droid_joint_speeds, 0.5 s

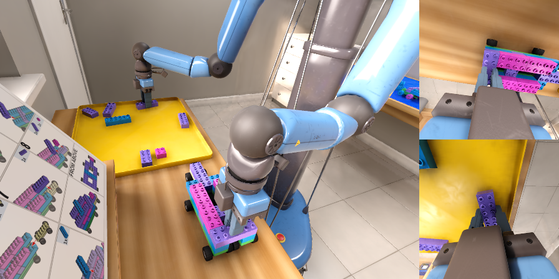R joints 56 9 90 0 -99 -45, 309 -561 25, 0 0 -100, -21 -98 0, 30. L joints -10 18 89 0 -107 -13, 534 133 87, 0 0 -100, -39 -92 0, 12. Torso joints 664. Base. Camera 773 261 472, -61 -55 -57, -70 71 7

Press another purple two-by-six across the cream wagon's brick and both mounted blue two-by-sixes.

[-0.30, -0.21, 0.48, 0.00, -0.26, 0.32, 1.00, 0.00, 0.00, 0.00, 0.00, 0.00, 0.00, 0.88, 0.000, 0.000, 0.000, 0.000]
